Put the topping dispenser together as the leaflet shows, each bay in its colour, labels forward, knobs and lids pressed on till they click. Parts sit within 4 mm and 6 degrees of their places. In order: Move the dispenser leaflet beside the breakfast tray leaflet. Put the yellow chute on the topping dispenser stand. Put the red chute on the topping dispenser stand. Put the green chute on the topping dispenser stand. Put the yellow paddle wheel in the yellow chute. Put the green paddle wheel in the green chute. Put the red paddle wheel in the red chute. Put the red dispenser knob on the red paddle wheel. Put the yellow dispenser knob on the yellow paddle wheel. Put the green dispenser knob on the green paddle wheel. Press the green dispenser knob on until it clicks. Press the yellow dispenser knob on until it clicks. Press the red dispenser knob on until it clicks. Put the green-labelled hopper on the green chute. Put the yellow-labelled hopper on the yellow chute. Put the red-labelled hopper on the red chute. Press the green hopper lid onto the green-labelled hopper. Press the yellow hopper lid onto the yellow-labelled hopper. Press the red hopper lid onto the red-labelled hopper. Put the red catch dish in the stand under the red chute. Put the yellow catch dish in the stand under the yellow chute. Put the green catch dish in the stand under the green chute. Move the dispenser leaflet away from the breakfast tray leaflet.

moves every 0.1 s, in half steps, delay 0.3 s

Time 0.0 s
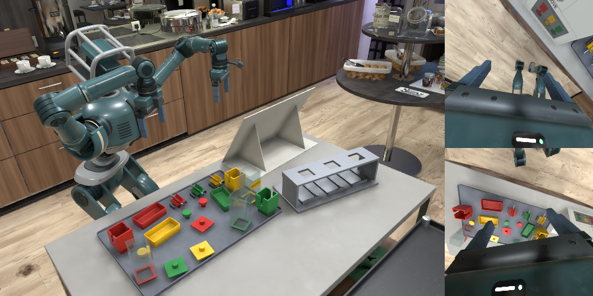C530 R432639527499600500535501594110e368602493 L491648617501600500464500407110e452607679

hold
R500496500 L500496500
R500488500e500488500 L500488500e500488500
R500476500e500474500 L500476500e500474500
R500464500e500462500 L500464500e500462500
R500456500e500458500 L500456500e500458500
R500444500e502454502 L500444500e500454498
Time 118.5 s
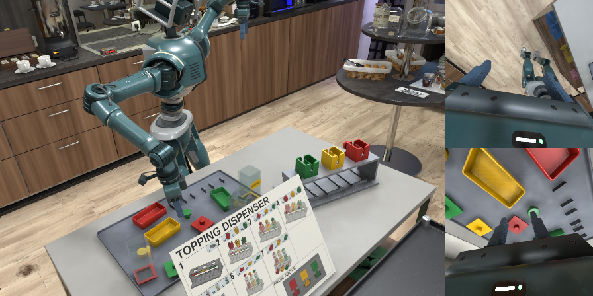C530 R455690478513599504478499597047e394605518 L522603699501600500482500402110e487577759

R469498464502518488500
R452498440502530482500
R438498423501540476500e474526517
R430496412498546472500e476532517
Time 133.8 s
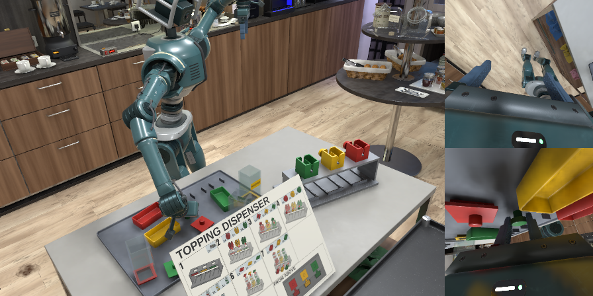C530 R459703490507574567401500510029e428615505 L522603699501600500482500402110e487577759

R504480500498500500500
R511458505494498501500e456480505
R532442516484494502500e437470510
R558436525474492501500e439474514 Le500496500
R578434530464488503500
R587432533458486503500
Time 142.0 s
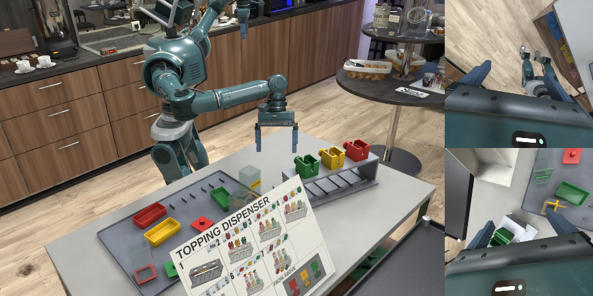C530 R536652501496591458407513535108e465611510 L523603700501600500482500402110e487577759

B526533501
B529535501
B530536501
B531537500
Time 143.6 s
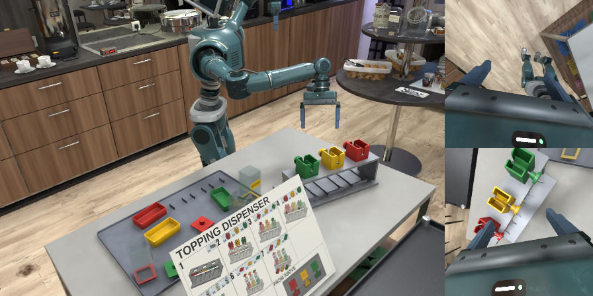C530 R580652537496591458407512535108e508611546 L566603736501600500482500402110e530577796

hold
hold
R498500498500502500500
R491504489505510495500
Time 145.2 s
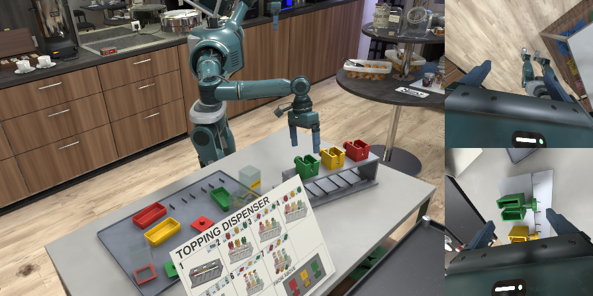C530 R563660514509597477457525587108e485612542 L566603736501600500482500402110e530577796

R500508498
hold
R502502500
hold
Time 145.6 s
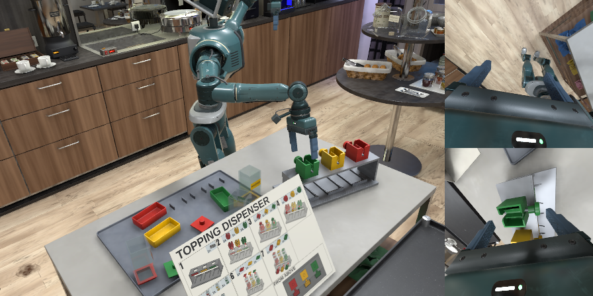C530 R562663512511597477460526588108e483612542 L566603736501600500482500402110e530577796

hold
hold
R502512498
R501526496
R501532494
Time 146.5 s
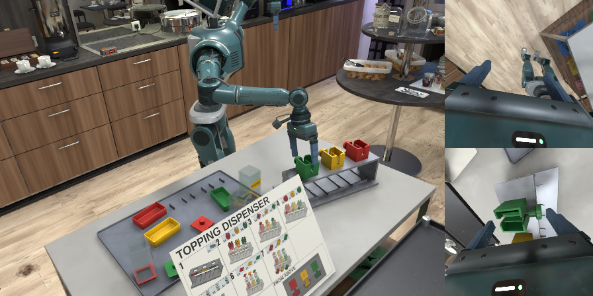C530 R562668511511597477460526588108e483613542 L566603736501600500482500402110e530577796

R502504498500500500465
R503504494
R505508491
R505512489
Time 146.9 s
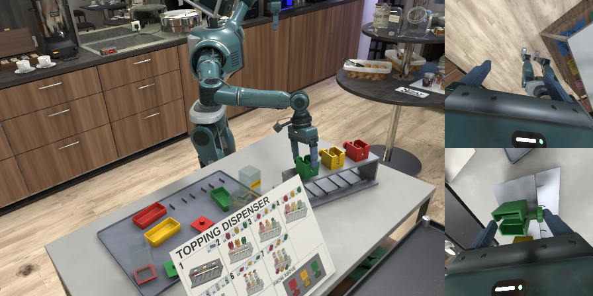C530 R563671510510597477460525588092e485614542 L566603736501600500482500402110e530577796

hold
hold
R505510491496500499510
R501506496496500499508
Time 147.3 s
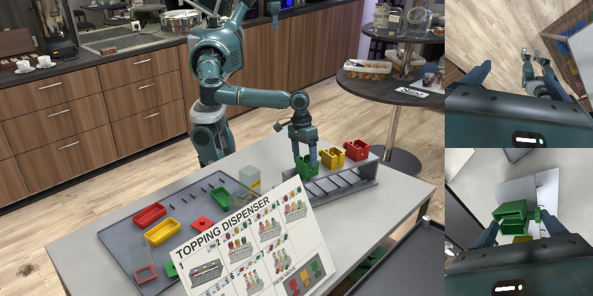C530 R563670510509597478460524589088e485614542 L565603736501600500482500402110e530577796

R500502500496500499520
hold
R499494504
hold
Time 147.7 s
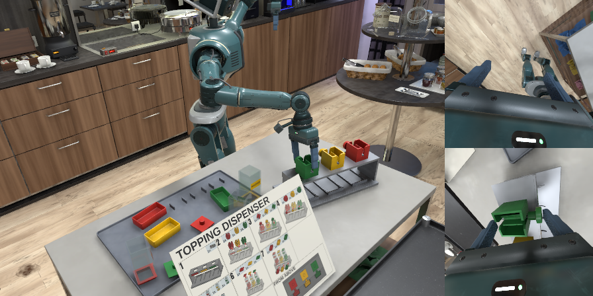C530 R563671510509597478460524588096e485614542 L566603736501600500482500402110e530577796

hold
hold
hold
hold
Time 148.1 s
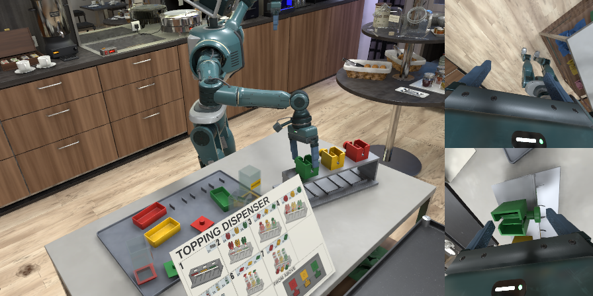C530 R563671510510597477460525588108e485614542 L566603736501600500482500402110e530577796

hold
R499482504
R501462510
R514448518
R532450526
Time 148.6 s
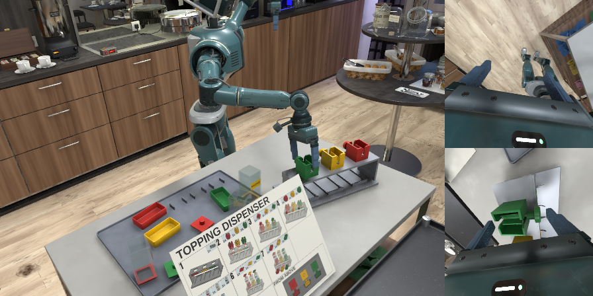C530 R563671510510597477460525588108e484614542 L566603736501600500482500402110e530577796

R559464533
R577480535e571496507
R583492536e574496513
R572496529500502498500e570504515
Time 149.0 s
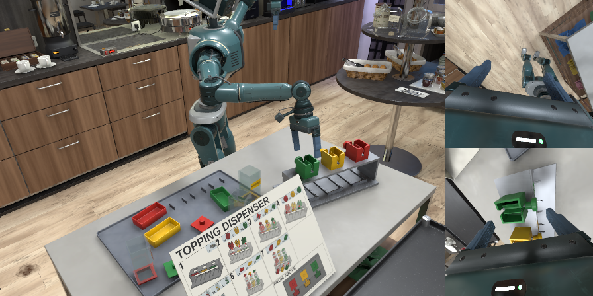C530 R565662514510597477460525588108e486613542 L566603736501600500482500402110e530577796

R555508521e554508513
R538518513
R521520505
R508518501
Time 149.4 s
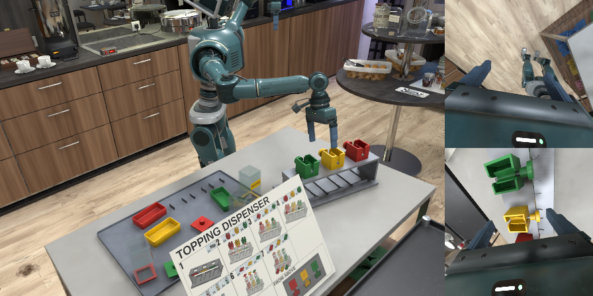C530 R581659521510597477460525588108e501613544 L566603736501600500482500402110e530577796

R502514498
hold
R500504500
R500502500
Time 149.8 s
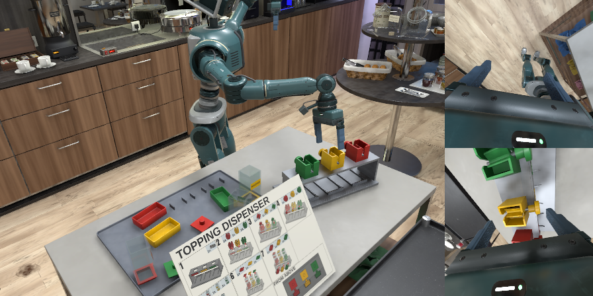C530 R586662523510597477461526588108e506614546 L566603736501600500482500402110e530577796

hold
hold
hold
R502512498
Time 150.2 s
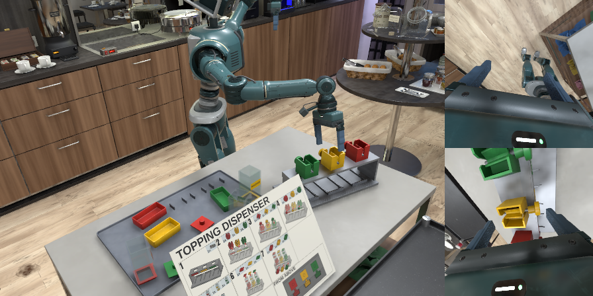C530 R586663523510597477461526588108e506615546 L566603736501600500482500402110e530577796

R501526494500498500500
R501532492
R501530494
R501520496
R502512498500500500476
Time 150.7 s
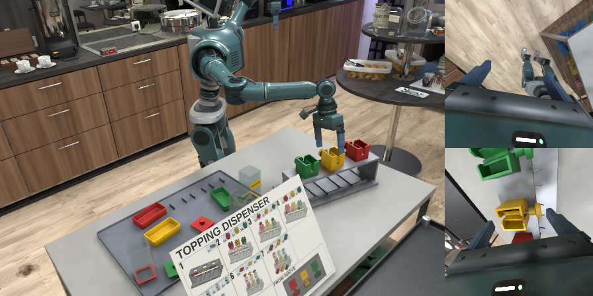C530 R587667522510597477460526588108e507615546 L566603736501600500482500402110e530577796

R502504498
R501504496500500500468
R503504494
R505510489
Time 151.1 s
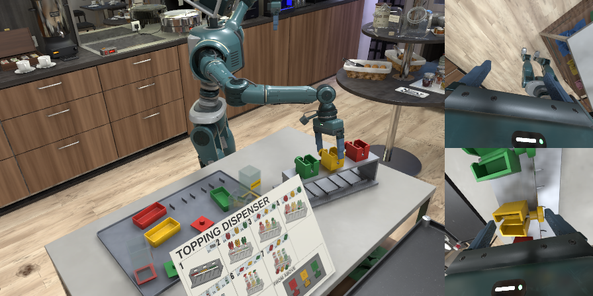C530 R587670521510597477460525588098e507617546 L566603736501600500482500402110e530577796

R504514487
hold
hold
R505512489496500499510
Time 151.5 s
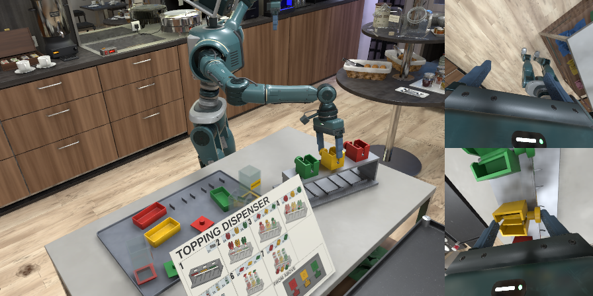C530 R587670521510597478460524588087e508617547 L565603736501600500482500402110e530577796

R503508494496500499509
R500504498496500499521
hold
hold
R501506496
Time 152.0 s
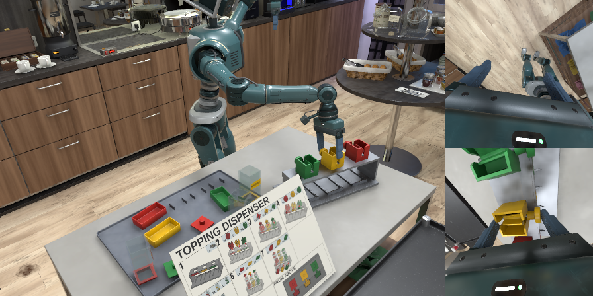C530 R587670521510597479460523589087e508617547 L565603736501600500482500402110e530577796

hold
hold
hold
hold
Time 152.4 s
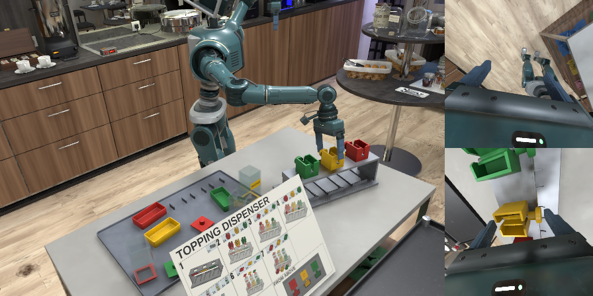C530 R587671521510597478460524588105e508617546 L566603736501600500482500402110e530577796

hold
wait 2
R499480506
R501462510
R516448518
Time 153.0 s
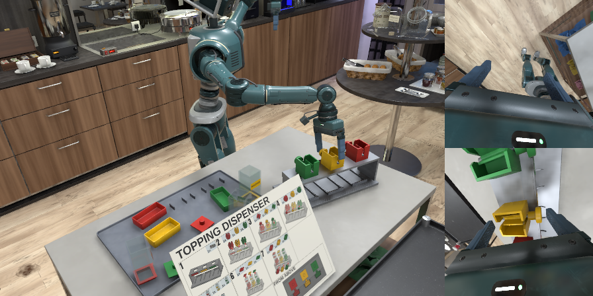C530 R587670521510597477460525588108e507617546 L566603736501600500482500402110e530577796

R534450526
R561466535
R579482538
R585492538
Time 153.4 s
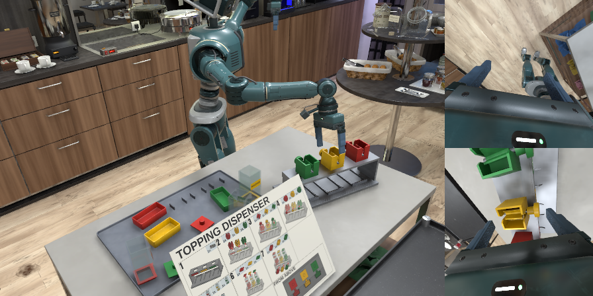C530 R588664523510597477460525588108e508615547 L566603736501600500482500402110e530577796

R574498531
R557508523
R540518513
R521520505
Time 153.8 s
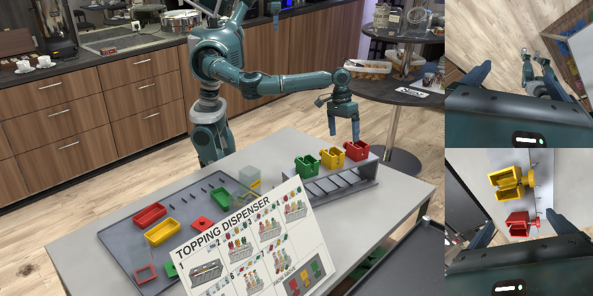C530 R603659531510597477460525588108e523613554 L566603736501600500482500402110e530577796

R508518501
R502512498
R502508498
R500504500
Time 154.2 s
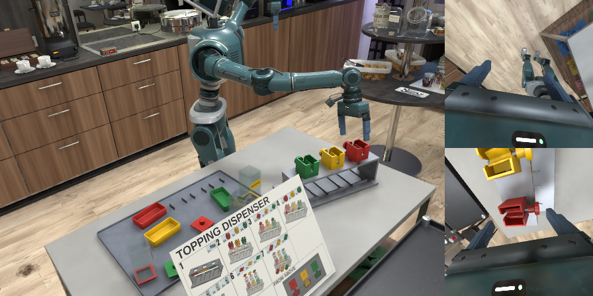C530 R612661534510597477460525588108e532614561 L566603736501600500482500402110e530577796

R500504500
hold
hold
hold
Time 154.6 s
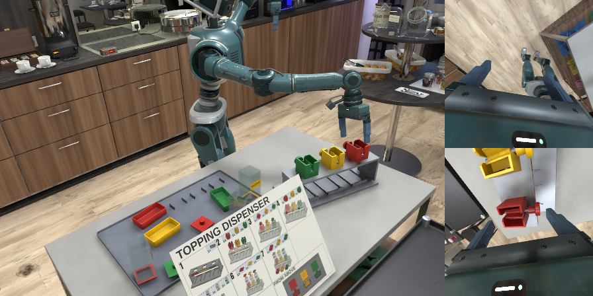C530 R612663534510597477460525588108e533614561 L566603736501600500482500402110e530577796

R502512498
R501526496
R501532494
R503528494498502498500
R501520496
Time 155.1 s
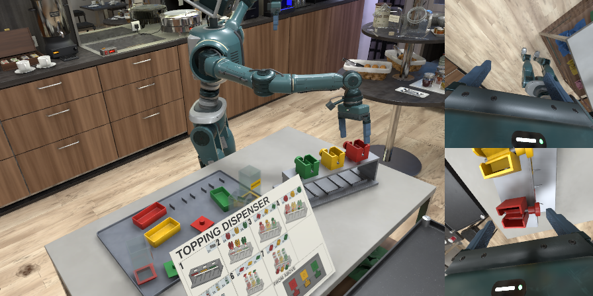C530 R612664534510597477460525588108e533615561 L566603736501600500482500402110e530577796

R502512498500500500476
R501504496
R501502496500500500463
R501504494
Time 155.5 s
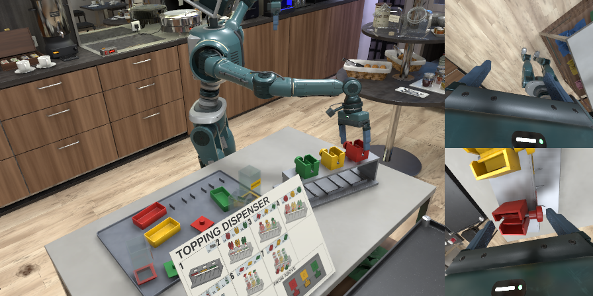C530 R612670533511597476461526588108e533617562 L566603736501600500482500402110e530577796

R503508490
hold
R505514489
hold
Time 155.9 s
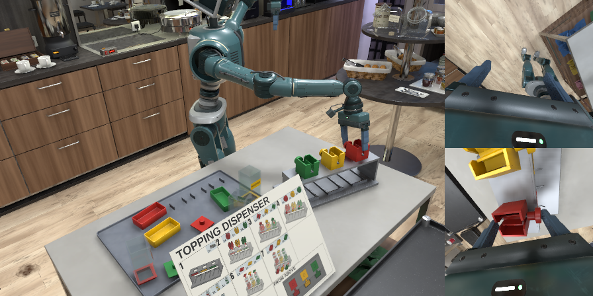C530 R613670532510597477460525588088e534617563 L565603736501600500482500402110e530577796

R503512490496500499510
R501508494496500499508
R500504500498500498518
R499492506
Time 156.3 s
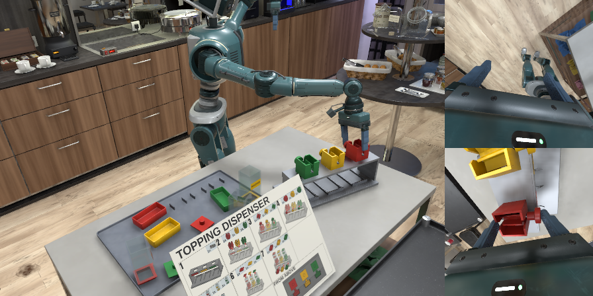C530 R613670532510597478460524588088e535617564 L565603736501600500482500402110e530577796

hold
R500498502
hold
hold
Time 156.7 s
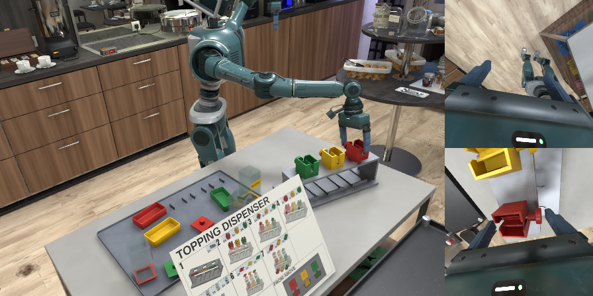C530 R613671532510597477460525588108e534618563 L566603736501600500482500402110e530577796

hold
hold
hold
R496478502
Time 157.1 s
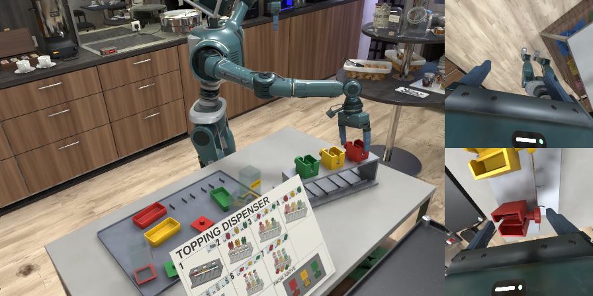C530 R613671532511597477460526588108e533618562 L566603736501600500482500402110e530577796

R489456505
R469444498500498502500
R446452485501494508494
R419470464501488512500
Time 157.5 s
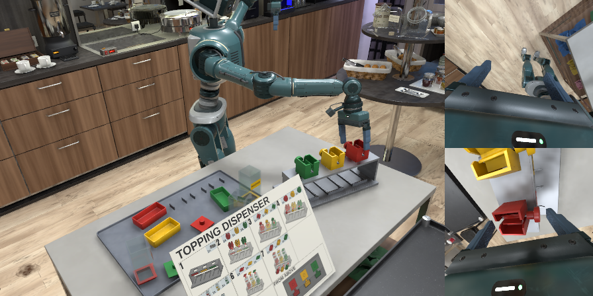C530 R612668533511597477460526588108e533617562 L566603736501600500482500402110e530577796

R399488448502486514495
R386496440500484516500
R386498440500484516496
R386500440500484516500
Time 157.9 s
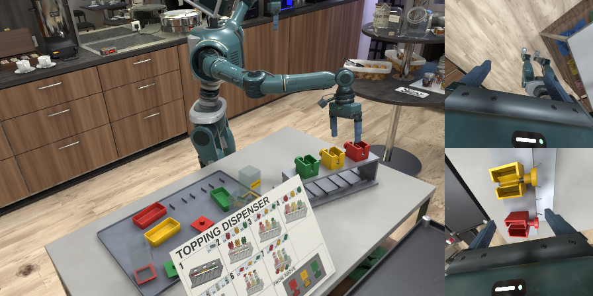C530 R599660528506597477454523586098e524614555 L566603736501600500482500402110e530577796

R386498440498484518496
R385498438498484518500
R385498438498484516496
R385498438498482516500
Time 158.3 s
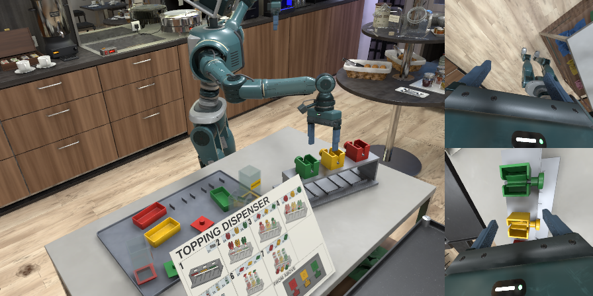C530 R575659515498597477442518579090e506613546 L566603736501600500482500402110e530577796

R385498438496482517496
R385498438496482517500
R387496438494482515496
R387496436494482515500
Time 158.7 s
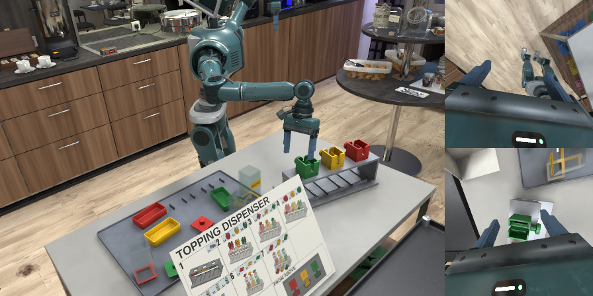C530 R552659502490596474430511571082e489612542 L566603736501600500482500402110e530577796

R387496438494482517496
R387498438494484517500
R392500441494484515500
R409516449493486511500e451498510
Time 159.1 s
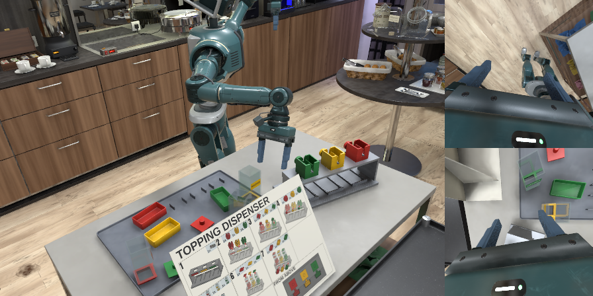C530 R528658488483593469421506561074e474610542 L566603736501600500482500402110e530577796

R431534460495488509500e465502506
R459544475497492506500
R482544488498496502497
R496536499498498500497
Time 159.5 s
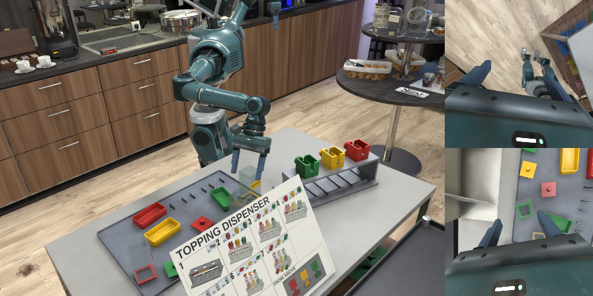C530 R508660477478590462414501552074e462609544 L566603736501600500482500402110e530577796

R500522500
R500512500500500500500
R500508500
hold
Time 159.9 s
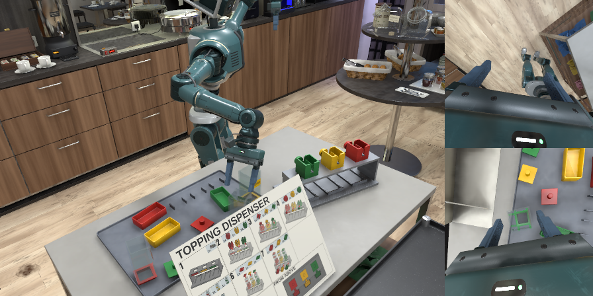C530 R504668474478589460413500549071e460609545 L566603736501600500482500402110e530577796

R502502500
hold
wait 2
R502518500
R502538500
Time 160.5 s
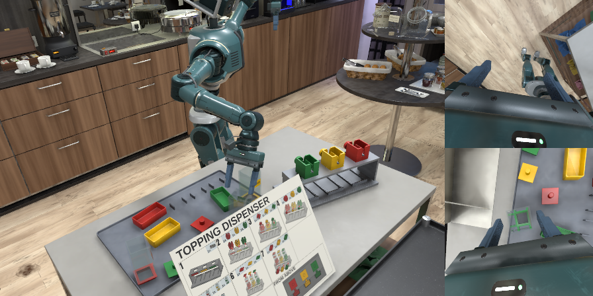C530 R504670474478589461413500549071e460609544 L566603736501600500482500402110e530577796

R502546500
R500540500
R500528500
R500516500
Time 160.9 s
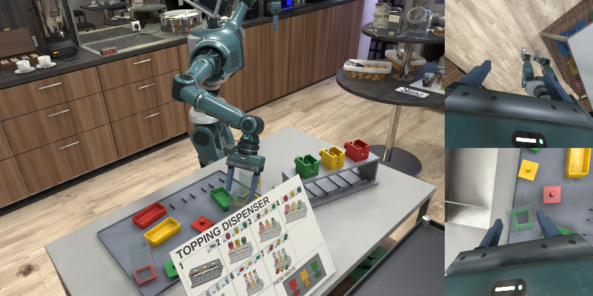C530 R505675474478589461413500549071e461609544 L566603736501600500482500402110e530577796

hold
hold
R500500502500500500495
hold
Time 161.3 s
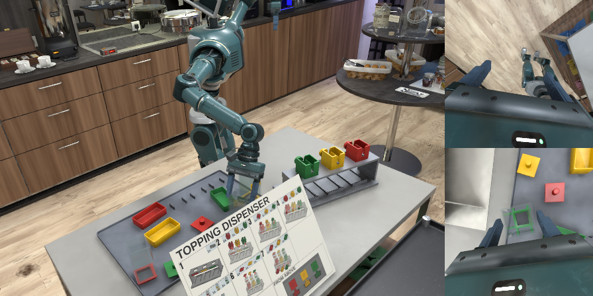C530 R505680474478589461413500549071e463610544 L566603736501600500482500402110e530577796

R500500500500500500495
hold
R500500500500500500495
hold
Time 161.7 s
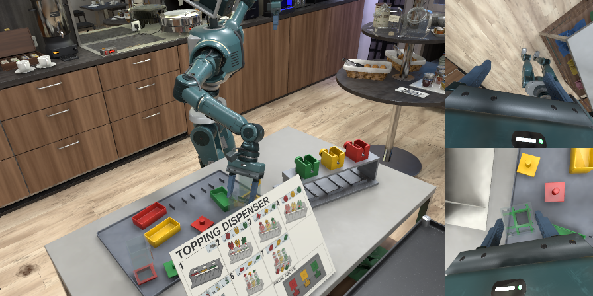C530 R505680474478589461413500549063e463610544 L566603736501600500482500402110e530577796

R500500500500500500495
hold
hold
hold
